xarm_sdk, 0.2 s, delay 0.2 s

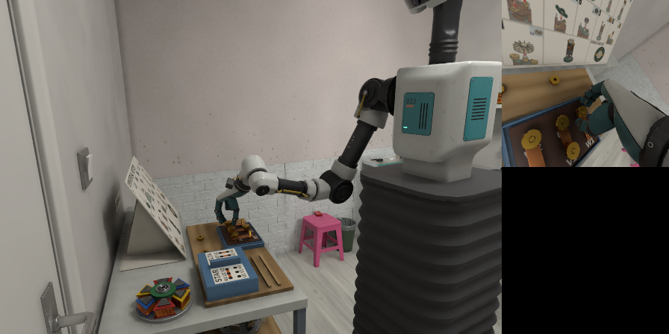R 455 -409 63, 0 0 -100, 48 -88 0, 32, tips 15 24 124, 24 71 125, 6 71 125, -10 40 65, -21 39 58. Base. Camera 832 555 493, -43 -88 -23, -90 44 -3
arm.set_servo_cartesian([455.2, -409.3, 62.8, 180.0, 0.1, 28.5])
arm.set_gripper_position(287)
arm.move_thumb(15.2, 23.6, 123.9)
arm.move_index(23.6, 70.8, 125.4)
arm.move_middle(6.4, 71.3, 125.3)
arm.move_ring(-10.0, 40.1, 65.3)
arm.move_little(-21.2, 39.4, 58.4)
base.move(0.0, 0.0, 0.0)

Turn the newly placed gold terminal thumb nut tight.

arm.set_servo_cartesian([453.9, -409.9, 61.5, 179.7, -0.2, 66.4])
arm.set_gripper_position(159)
arm.move_thumb(15.7, 34.4, 122.2)
arm.move_index(23.1, 64.0, 124.3)
arm.move_middle(6.4, 64.9, 123.7)
arm.move_ring(-10.0, 40.4, 63.4)
arm.move_little(-20.7, 39.5, 57.1)
